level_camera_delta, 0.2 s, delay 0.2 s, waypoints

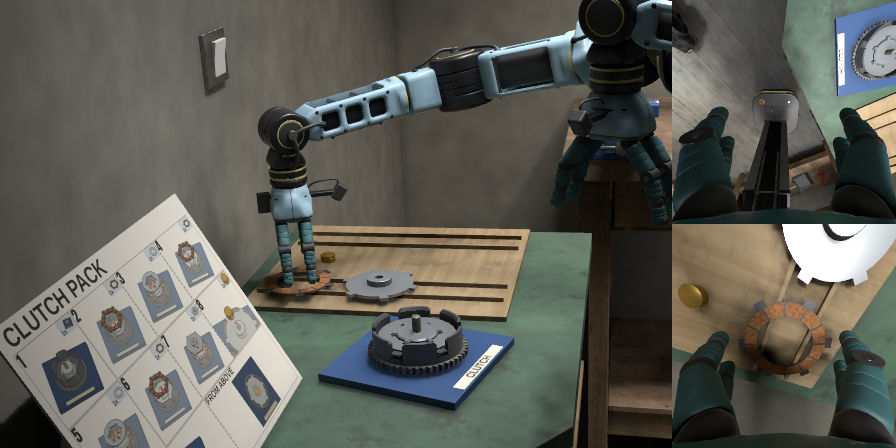R -109 576 1497, 0 100 0, 11 0 -99, 112, tips 19 -66 131, 19 66 132, -19 66 131, -19 -66 132. L 301 379 1109, 0 100 0, -72 0 70, 112, tips 19 66 131, 19 -66 131, -19 -66 131, -19 66 131. Base. Camera 628, -3 33 95, 100 8 0

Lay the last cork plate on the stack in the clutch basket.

R499526499i500500500m500499501r500500500 L500500500500500500500 B500500500
